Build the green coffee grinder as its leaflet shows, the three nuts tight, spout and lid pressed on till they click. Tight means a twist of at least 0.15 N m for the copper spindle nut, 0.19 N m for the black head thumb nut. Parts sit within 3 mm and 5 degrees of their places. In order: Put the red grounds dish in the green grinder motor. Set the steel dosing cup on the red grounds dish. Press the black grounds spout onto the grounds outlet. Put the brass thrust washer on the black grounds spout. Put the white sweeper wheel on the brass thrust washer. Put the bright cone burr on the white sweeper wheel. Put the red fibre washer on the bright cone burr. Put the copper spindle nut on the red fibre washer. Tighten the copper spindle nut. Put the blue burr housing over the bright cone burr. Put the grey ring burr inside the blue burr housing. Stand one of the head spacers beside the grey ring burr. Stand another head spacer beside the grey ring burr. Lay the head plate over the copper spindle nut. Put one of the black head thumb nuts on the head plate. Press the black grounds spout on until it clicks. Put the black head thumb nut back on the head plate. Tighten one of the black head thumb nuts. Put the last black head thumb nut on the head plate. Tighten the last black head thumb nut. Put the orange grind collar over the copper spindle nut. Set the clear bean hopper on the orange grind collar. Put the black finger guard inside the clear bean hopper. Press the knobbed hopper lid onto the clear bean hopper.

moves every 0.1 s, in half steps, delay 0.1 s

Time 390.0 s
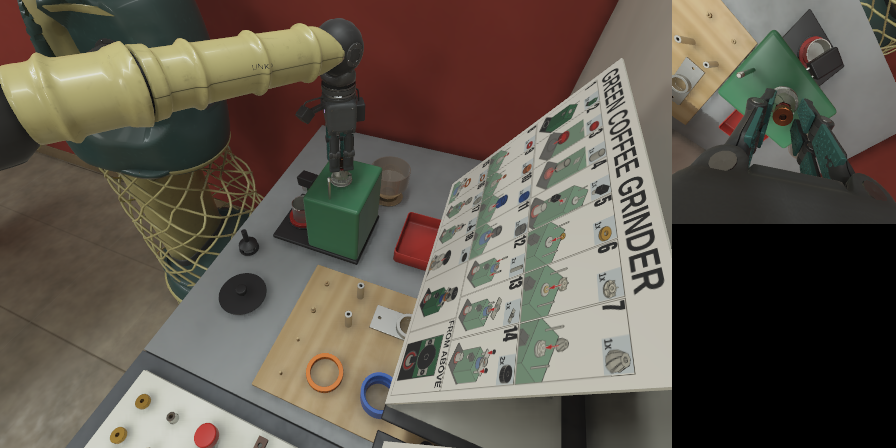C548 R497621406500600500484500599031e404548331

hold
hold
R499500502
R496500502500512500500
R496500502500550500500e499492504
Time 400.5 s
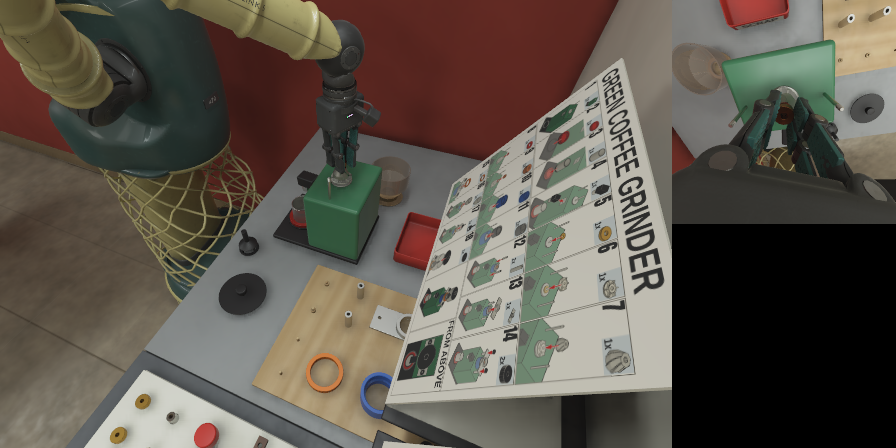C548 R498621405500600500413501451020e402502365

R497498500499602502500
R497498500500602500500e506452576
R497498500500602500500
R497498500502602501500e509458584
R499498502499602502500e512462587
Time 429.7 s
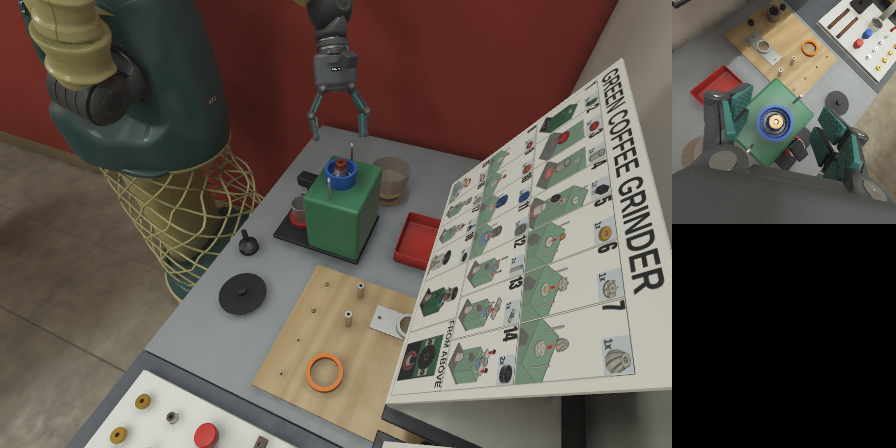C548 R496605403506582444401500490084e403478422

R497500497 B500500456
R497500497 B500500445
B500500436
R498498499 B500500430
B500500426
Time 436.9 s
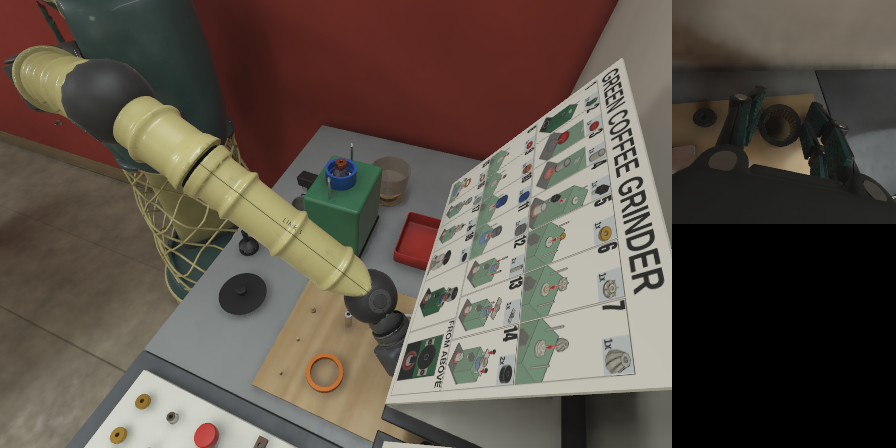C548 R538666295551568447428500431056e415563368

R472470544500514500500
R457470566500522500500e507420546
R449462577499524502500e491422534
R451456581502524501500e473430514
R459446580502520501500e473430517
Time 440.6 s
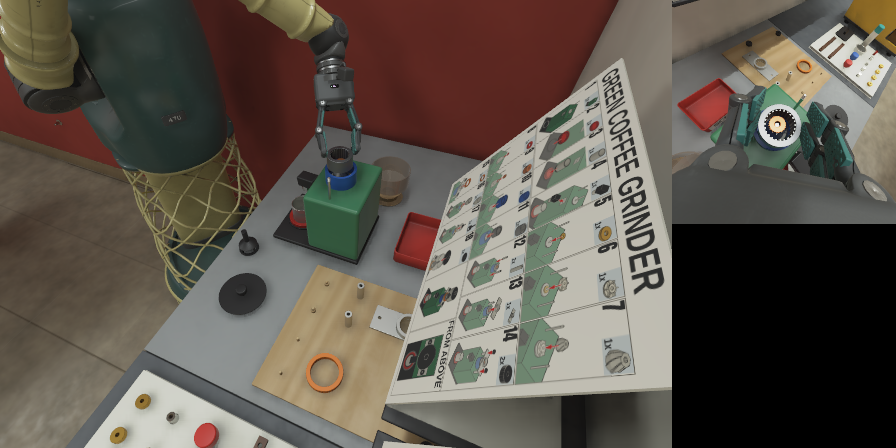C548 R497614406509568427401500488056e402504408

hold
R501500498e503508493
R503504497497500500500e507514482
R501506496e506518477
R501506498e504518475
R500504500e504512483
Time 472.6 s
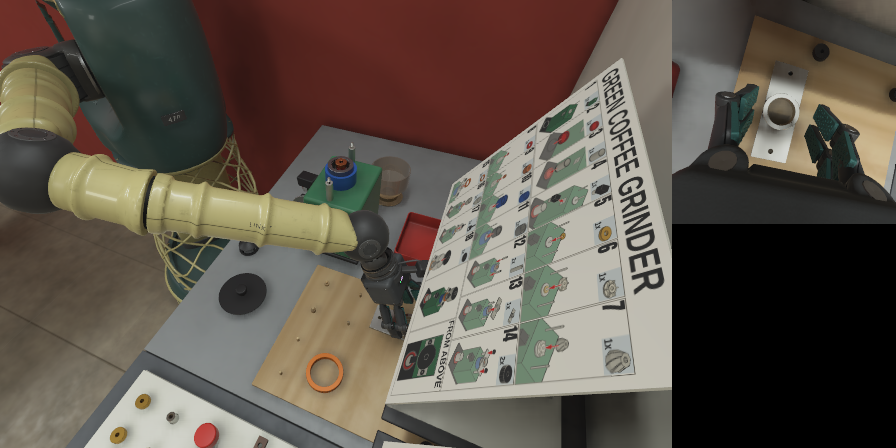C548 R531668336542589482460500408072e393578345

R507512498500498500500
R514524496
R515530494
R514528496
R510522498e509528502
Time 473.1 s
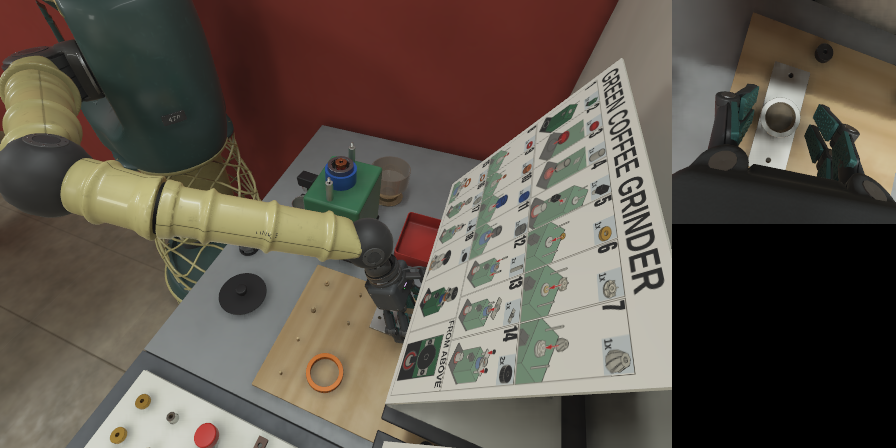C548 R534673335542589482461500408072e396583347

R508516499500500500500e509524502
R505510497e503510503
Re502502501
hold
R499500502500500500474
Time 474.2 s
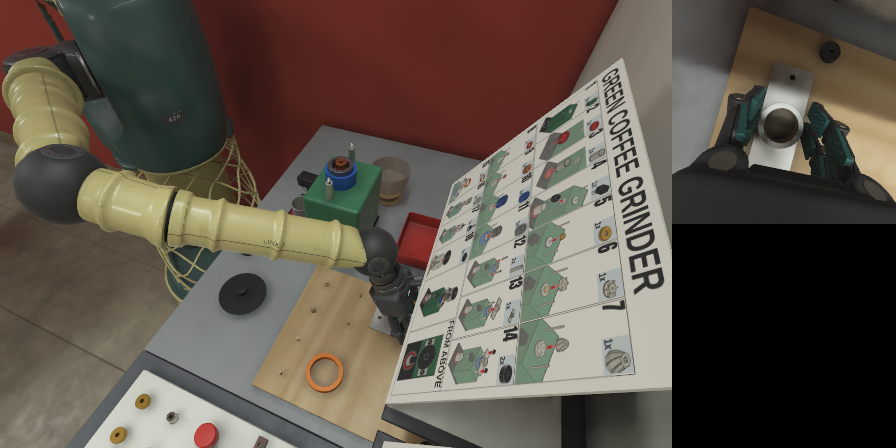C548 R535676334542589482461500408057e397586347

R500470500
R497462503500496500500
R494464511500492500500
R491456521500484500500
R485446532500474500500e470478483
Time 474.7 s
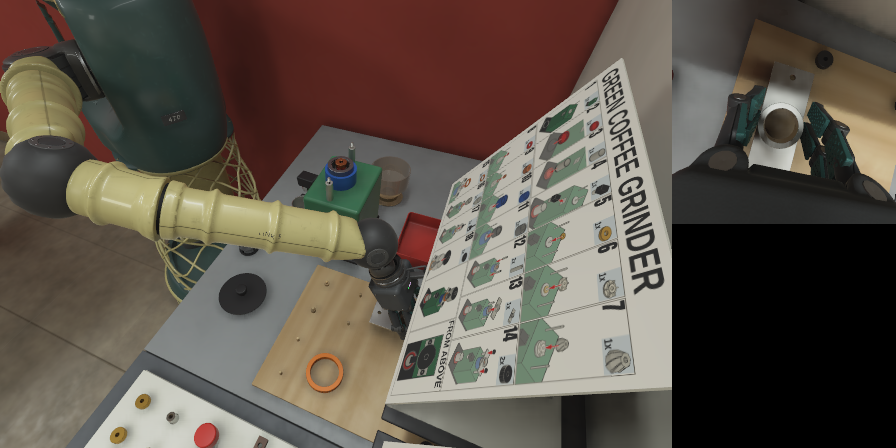C548 R535668335543589484465500406057e394580346

R479440542500468500500e461482479
R475438544502466501500e458482479
R474434548502464501500e461478482
R470432553502464501500e463478483
R465430559502464501500e461478484
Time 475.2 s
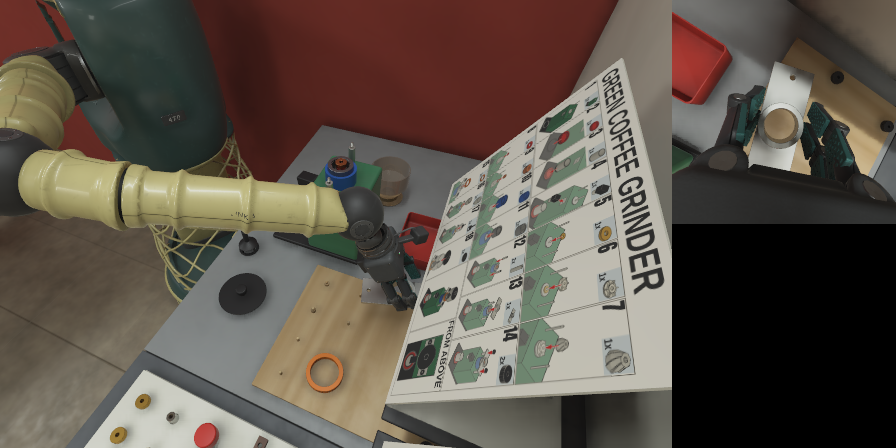C548 R528651347545589497495499400057e384573341

R463430562502464501500e463480486
R463428562502464501500e466478488
R463428565502464501500e469480491
R463430565502464501500e473486492
R466430565502464501500
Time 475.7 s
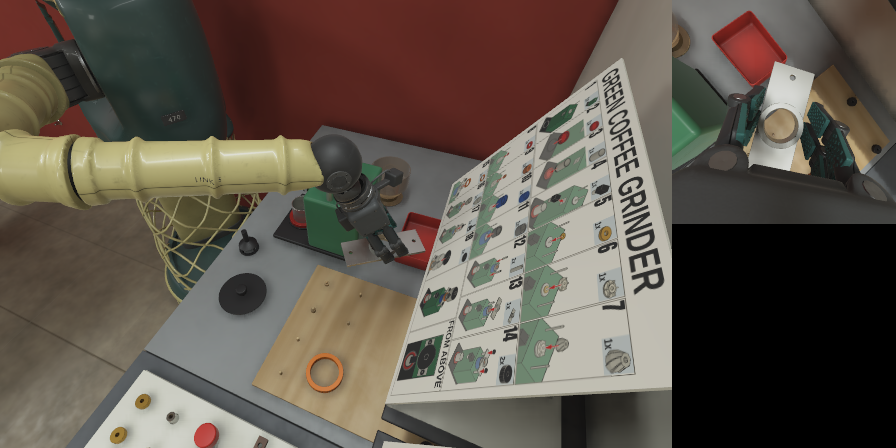C548 R518632364543589512528499404057e375568338

R466430565502464501500
R465434567502464501500e484486497
R462442567500464500500e484496495
R459454567500464500500
R457466563502464501500
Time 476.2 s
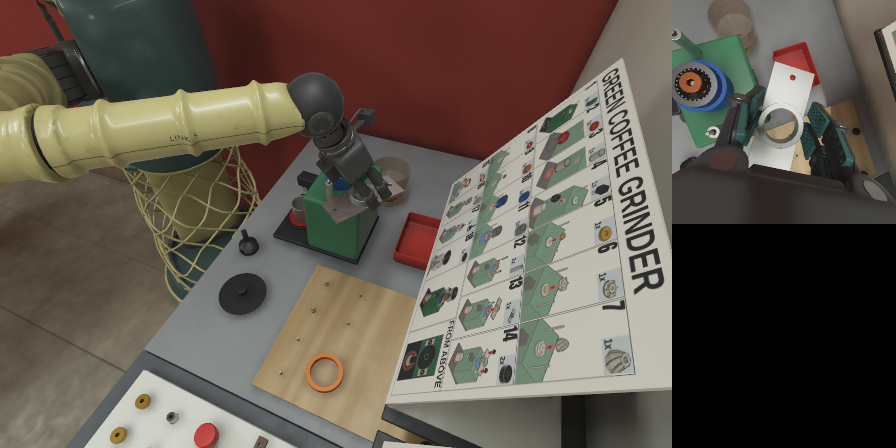C548 R508615382537589526558499419057e370564337

R457474560502464501500e494508495
R454482561502464501500e497514495
R452486564502464501500e494510495
R452488564502464501500e495508496
R455490559502466501500e501508498
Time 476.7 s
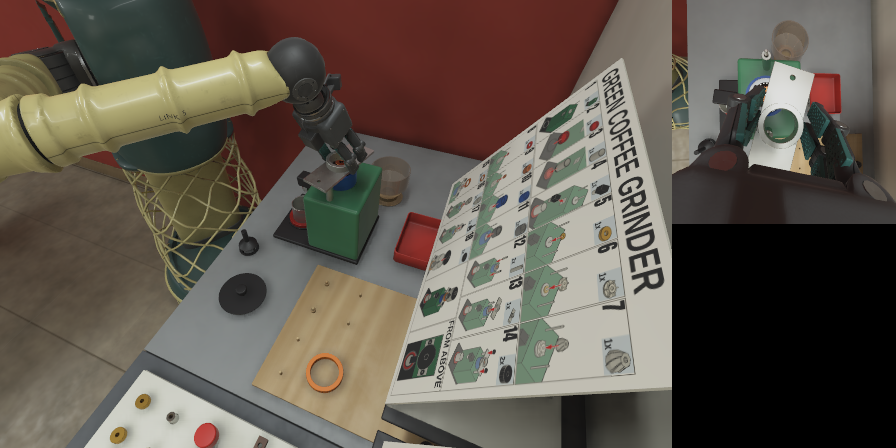C548 R496609399527589537582499442057e368565336

R465496547502472501500e506510499
R475502531502478501500e506512499
R485512519502486501500e504514498
R495516509500494500500e504514498
R499510504
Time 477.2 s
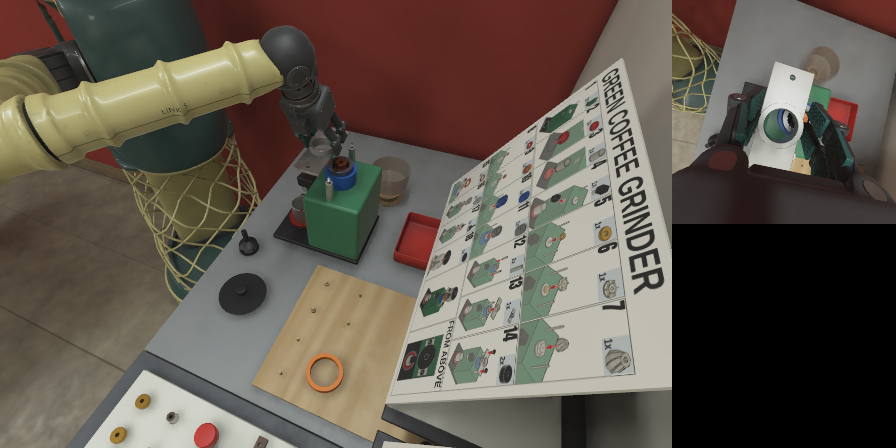C548 R489610408518589542592500460057e369568335

hold
hold
hold
R500500500
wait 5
R503500500
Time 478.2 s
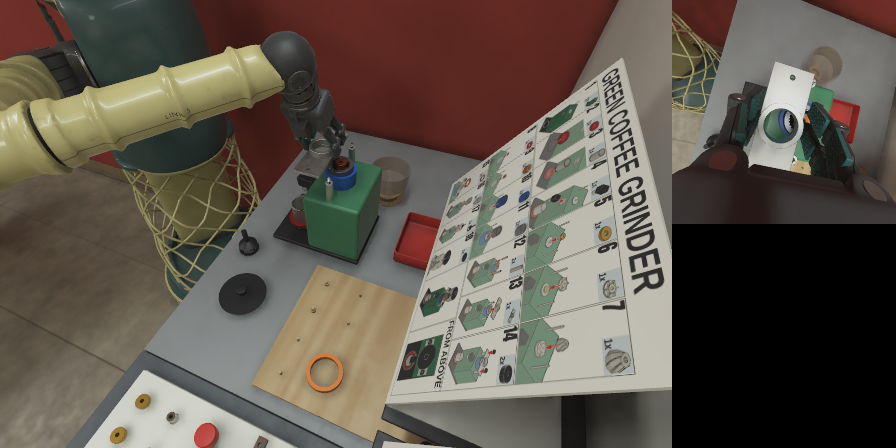C548 R489611408518589542592500461057e369568335

R508500499500498500500
R513500500
R513500500
R510500500
R508502499
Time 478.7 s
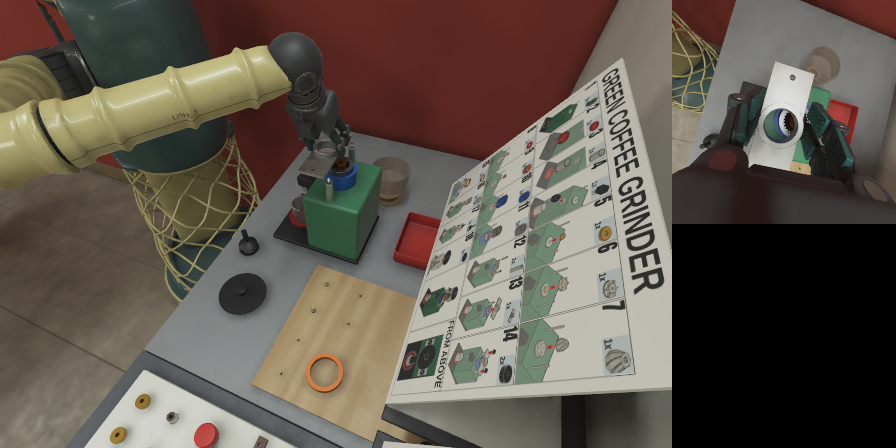C548 R491612408518589542592500461057e371569336

R510502500
R511500499
R511500499
R510500500
R510500500
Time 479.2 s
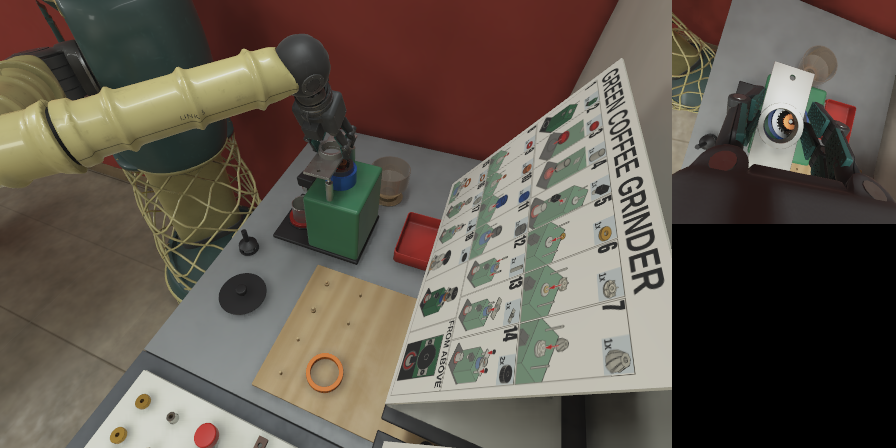C548 R494612408518589542592500461057e373569337

R510500500
R510500500
R511502499
R511502499
R510502500
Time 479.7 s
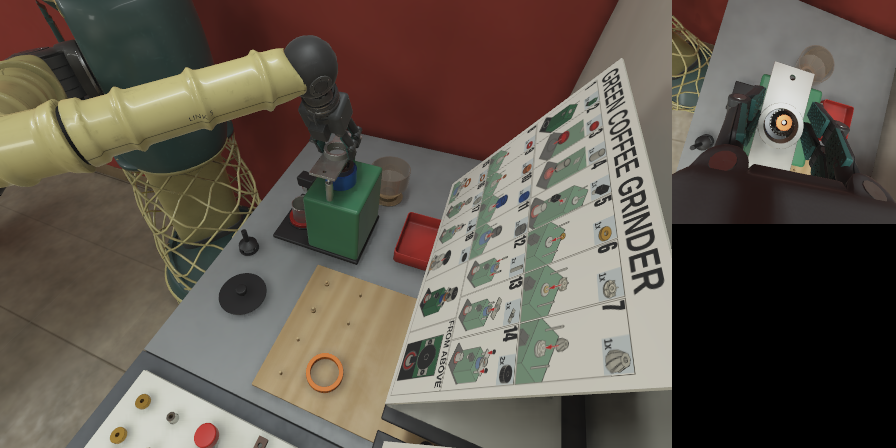C548 R497613408518589542592500461057e376569338

R507502501
R507504501e507510501
R504508501
R502510501
R500506500500498500500
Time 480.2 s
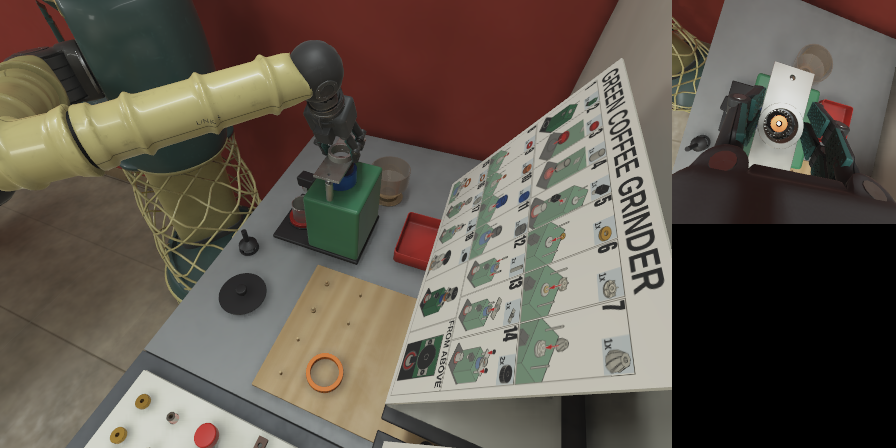C548 R499615408518589542592500461057e377571338

R500504500
R500504500
R499506502
R499506502
R500508500
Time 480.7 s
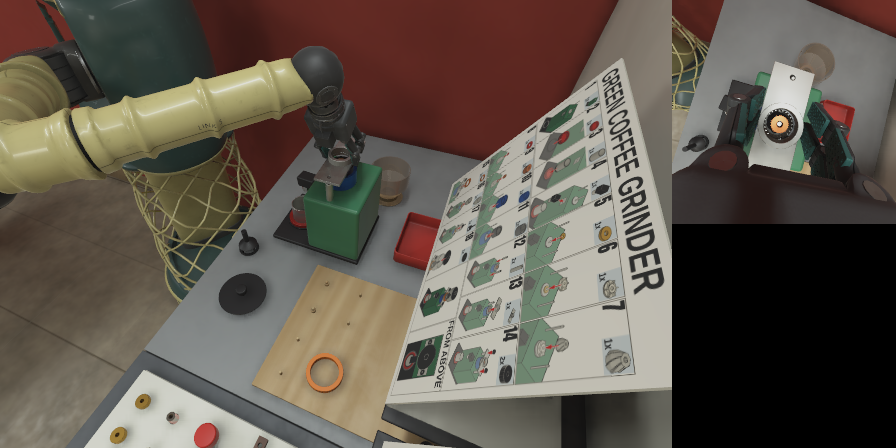C548 R499617408517589542593500462057e377571338

R500508500
R500508500
R500506500
R499504502
R500506500
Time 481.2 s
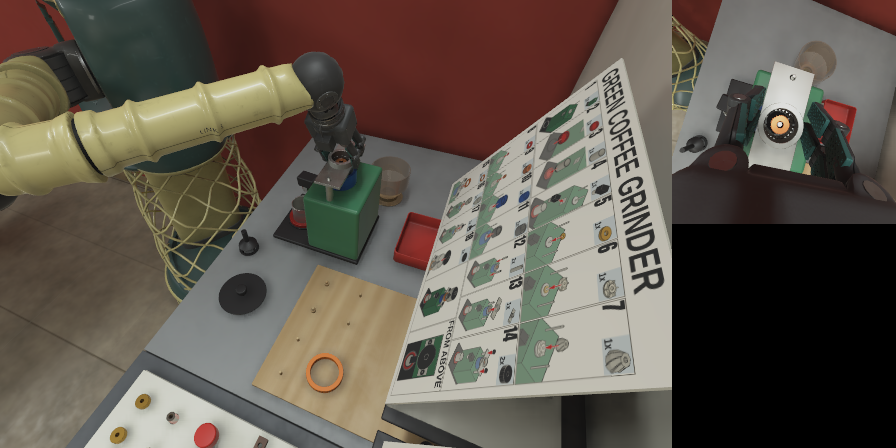C548 R499618408518589542593500462057e377572338

R500500500
hold
hold
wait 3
R500500500500500500515
R500500500500500500513
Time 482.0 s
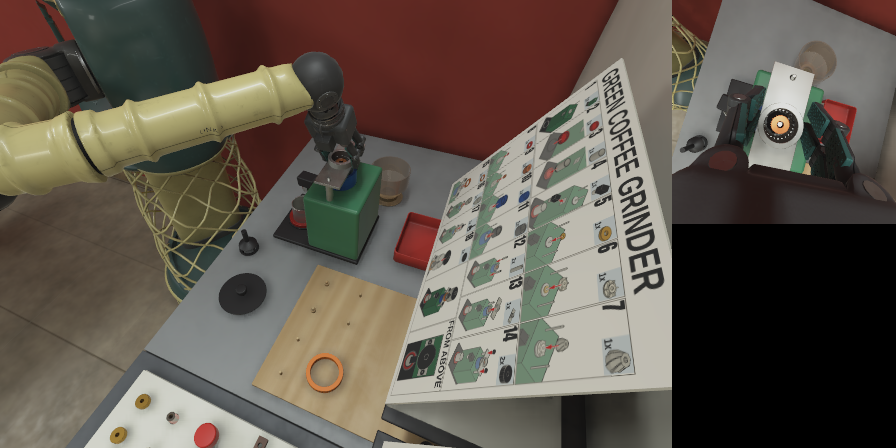C548 R499618408517589542593500462057e377572338

hold
hold
hold
hold
R498486499
R498470493
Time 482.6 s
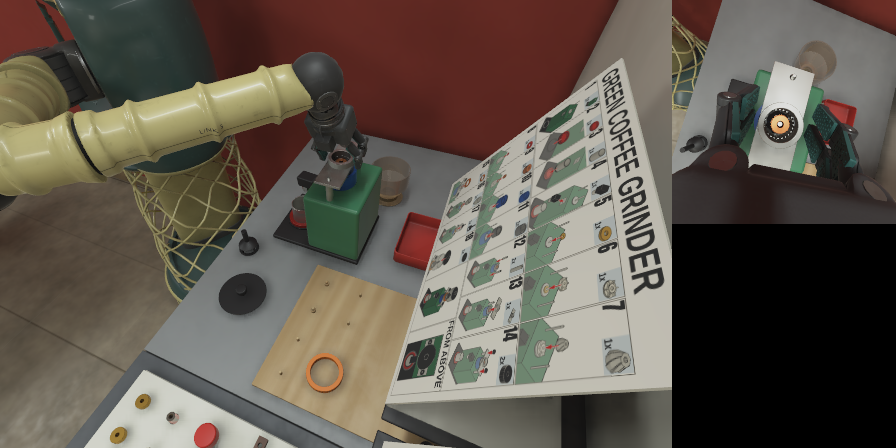C548 R498617407517589542593500462070e377571338

R500466484500504500500
R504470473501506498500
R511482448503512497500e483502492
R516492426503520497500e473510486
R518500407502524494500e468508485
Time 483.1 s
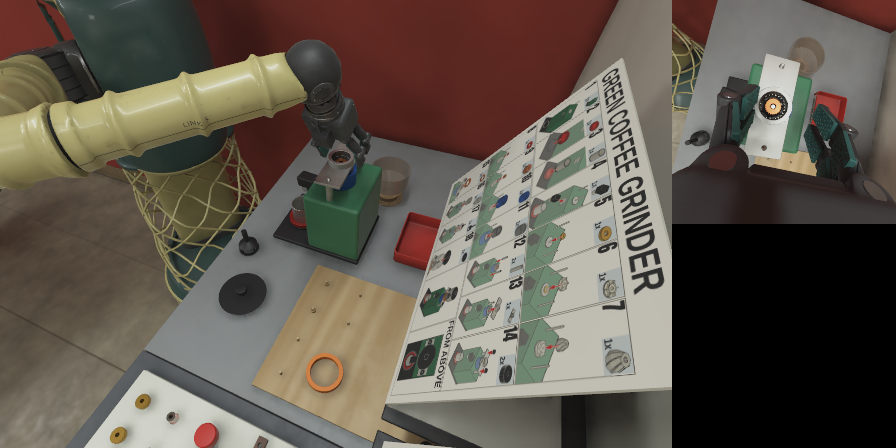C548 R500611396523588542588499453070e373570336

R519500400502526494470e468510485
R519502397502526494500e468512485
R520504398503526493500e470514486
R520512398503528493500e472514487
R519518400501528493500e478514490
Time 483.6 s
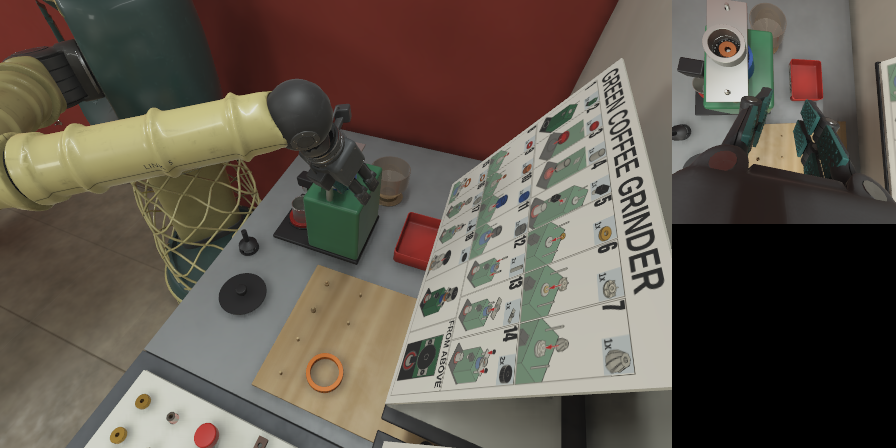C548 R506612368538585537574496433040e365573333

R519528403501530493500e480520489
R521538404503532493500e480524489
R521546407503534493500e482526491
R520552411502534491500e482530491
R518560417502534491500
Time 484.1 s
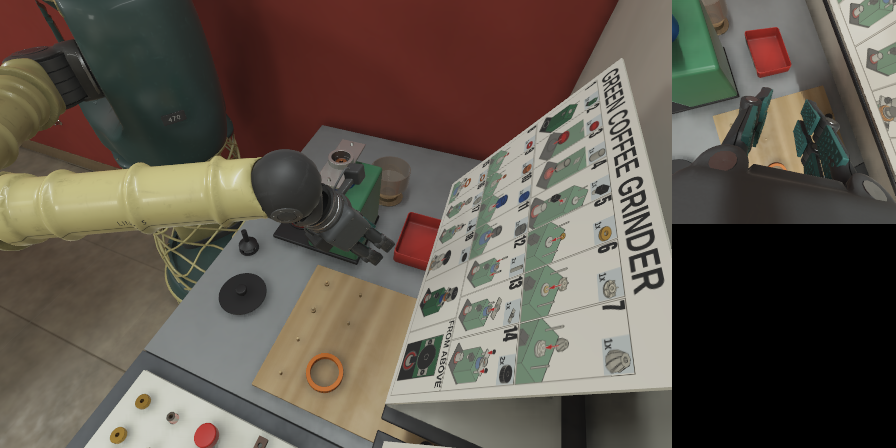C548 R511623342552581526551494414040e360580330

R518562417502534491500
R518564420502534491500e494530495
R518564420502534491500e498536496
R518564420502532491500
R518562417503532493500
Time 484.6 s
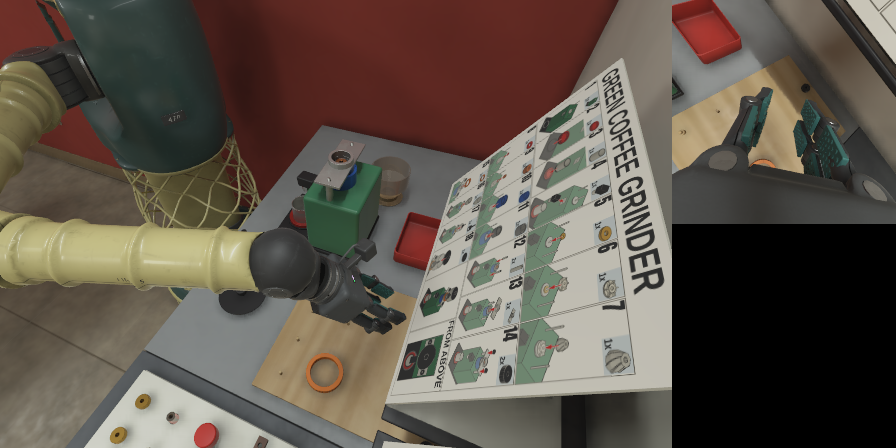C548 R516640319564576510522494403040e360588329

R519560418503532493500
R521560417502532491500e516528505
R519560415502532491500e521532506
R519558415502532491500e528534507
R519552418502532491500e530528511
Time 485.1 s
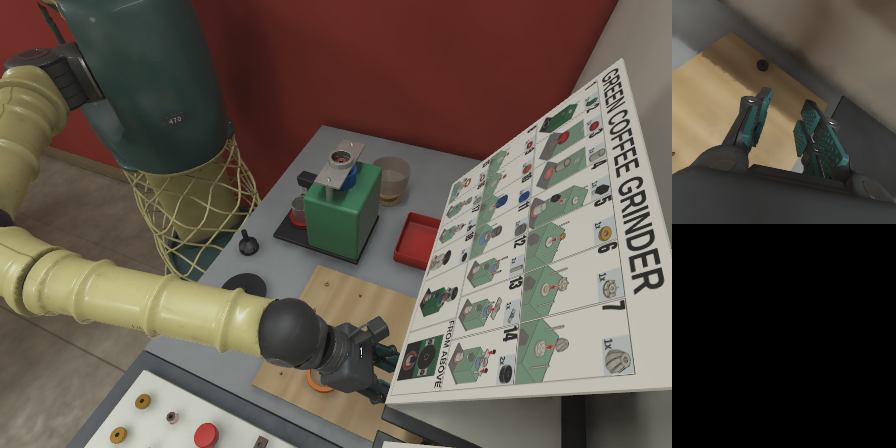C548 R521656295570571493493498400040e366597331

R519554425502530494500e537528514
R518546443501524496500
R518534461501518496500
R519520479498510496500
R516516493498506499500
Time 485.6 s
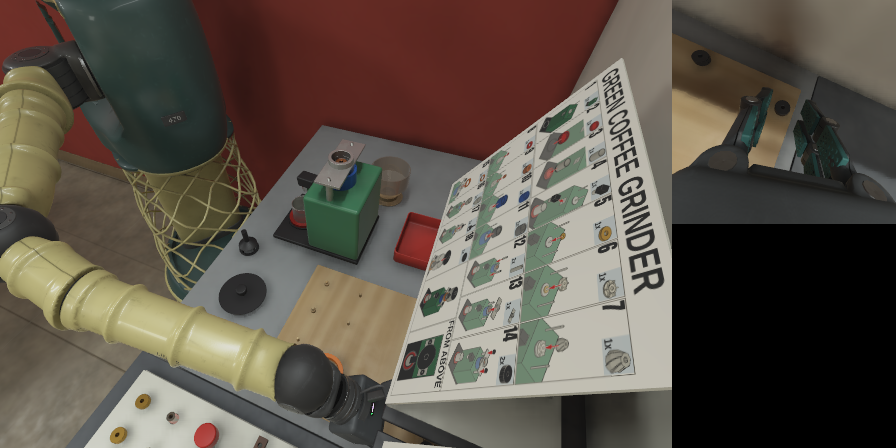C548 R525667281571568481474500403040e374603334

R511510499
hold
hold
hold
R513508500
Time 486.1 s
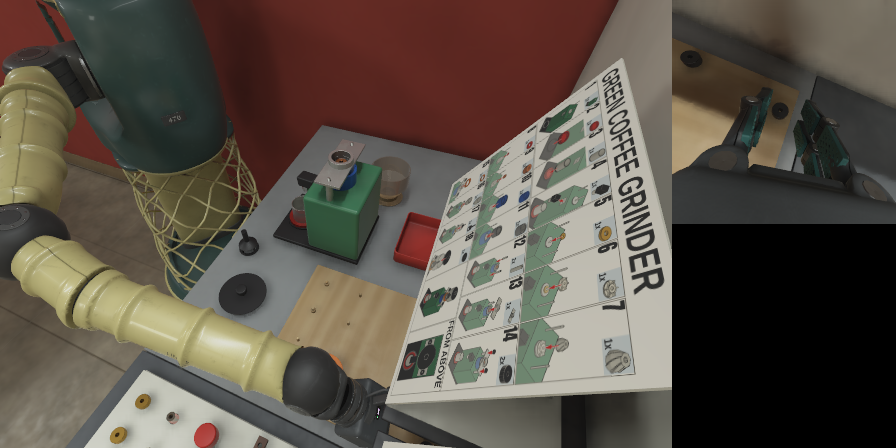C548 R526668281570568480473500404040e376604335

R525518497
R528522497
R525518494
R519516495
R515514497
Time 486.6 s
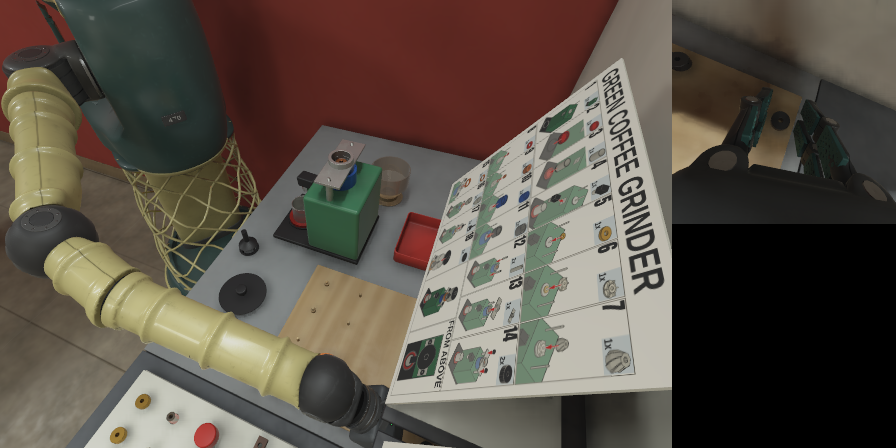C548 R533673280570568481473500404040e385610340

R510508498
hold
hold
R499500502500500500474
hold
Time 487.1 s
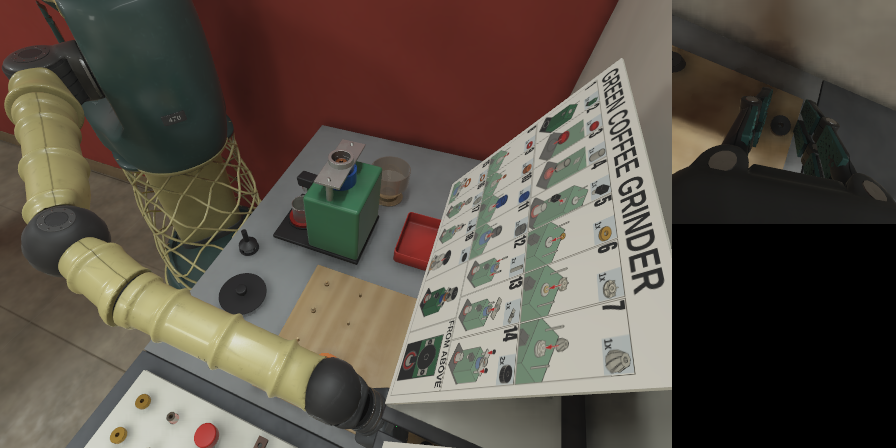C548 R534675279570568480473500404034e387611341

hold
hold
hold
hold
R500484500
R500468500
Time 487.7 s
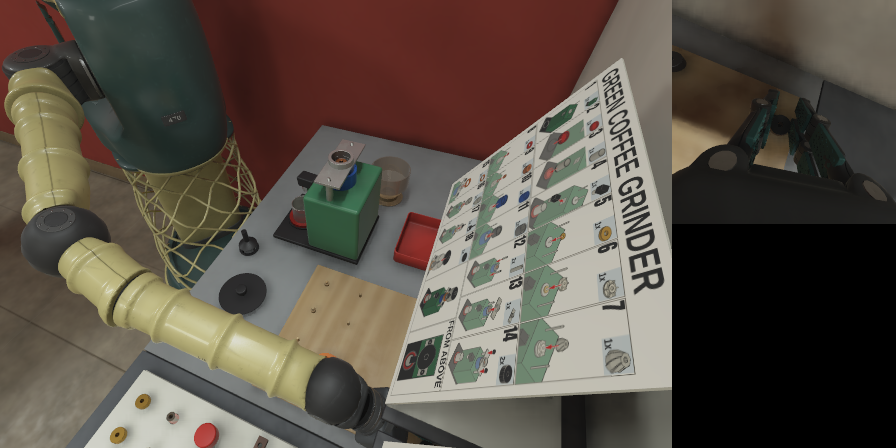C548 R534674279570568480473500404024e386610340

R497462507500498500500e486478492
R492464522500496500500e473476486
R483462543500494500500e459468475
R474454561500490500500
R468446575500488500500
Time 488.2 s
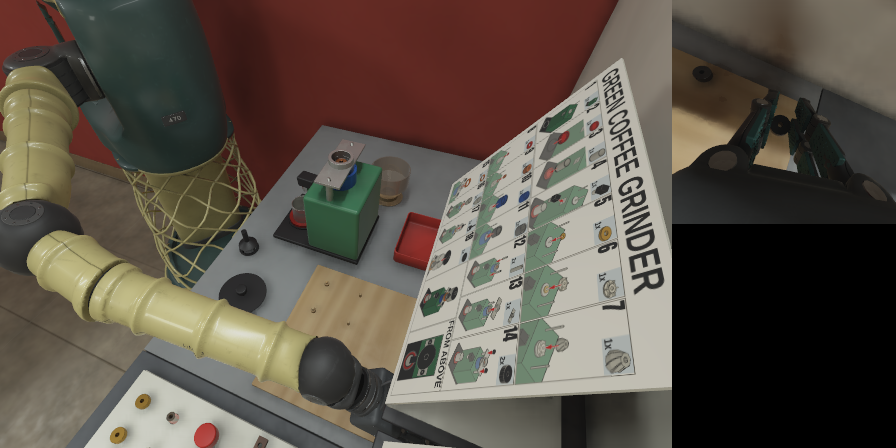C548 R530663288571568483477500403024e377601335

R468444582502488501500e442444477
R467446586502482501500e441460478
R468446585502476501500e445470482
R468446585502472501500e448482484
R467452589502468501500e453498485
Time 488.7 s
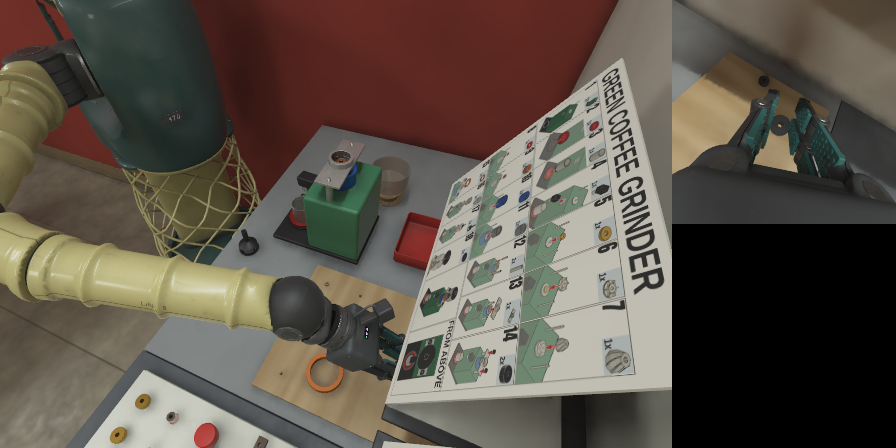C548 R521649311573568495494499400024e362589330

R470446586503466500500e456498488
R467448586502466501500e462500490
R466448588502466501500e463502491
R467448589502466501500e472504493
R467450589500466500500e477508494
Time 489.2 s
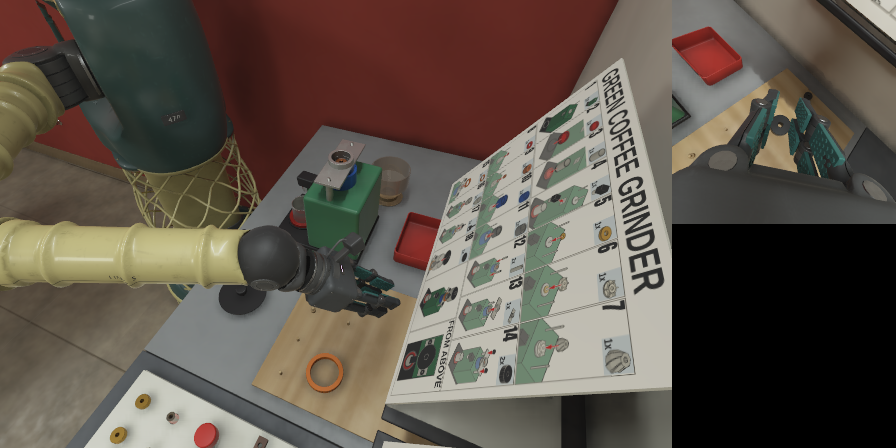C548 R512634334571569517524499403024e351588327

R467450589501464498500
R464452589503464500500
R464454589502466501500e488496498
R466454591502470501500e493494499
R467454592502472501500e493494499
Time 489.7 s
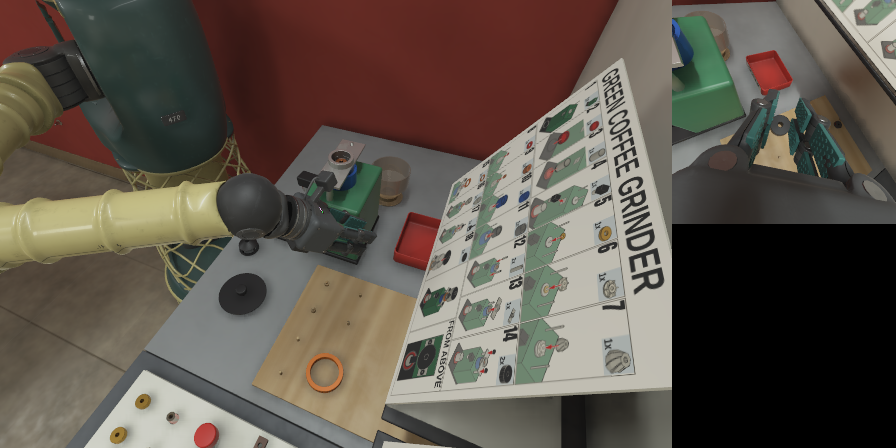C548 R503622358563569537551500414024e347586326

R469454593500474500500e497490500
R469456593500478500500e502488501
R469458590502480501500e502488501
R471462584502480501500
R477470571503482500500
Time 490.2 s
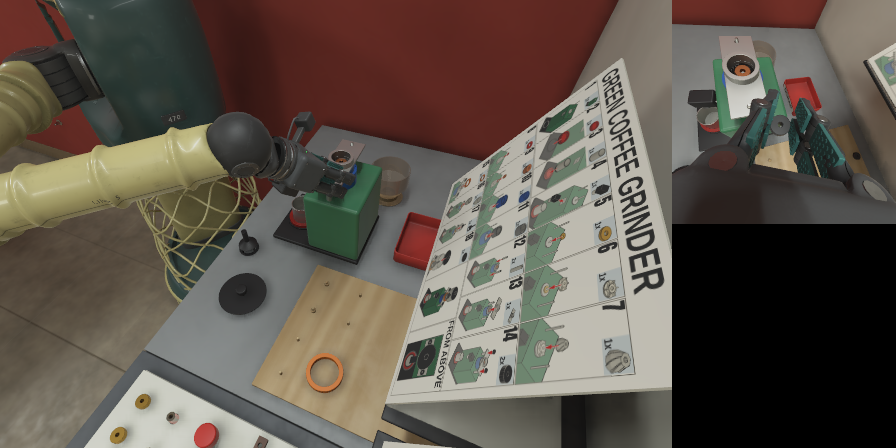C548 R494610382554569548567499426024e346582327

R483482556503484500500
R489500532500488500500
R495512516
R499512507
hold
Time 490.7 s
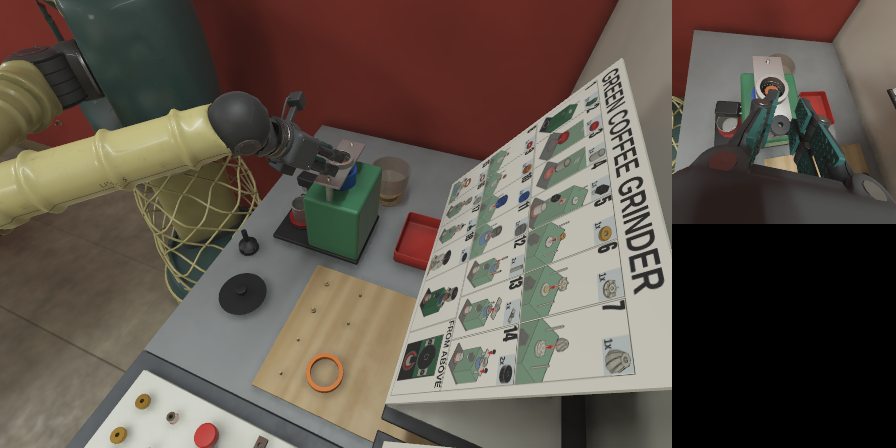C548 R491610390550568553573500432024e347582327

hold
hold
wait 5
R500502500e503510500
R500506500
R502510501
